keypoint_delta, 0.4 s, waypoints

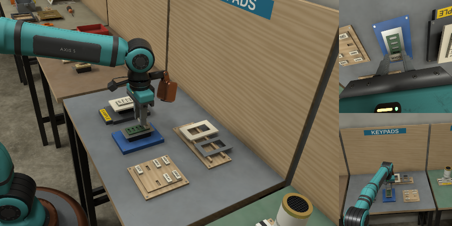R -74 584 839, 0 100 0, -48 0 88, 33. Camera 670, 2 55 83, 100 -4 0

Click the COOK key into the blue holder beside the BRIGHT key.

R501508502493500509503500491
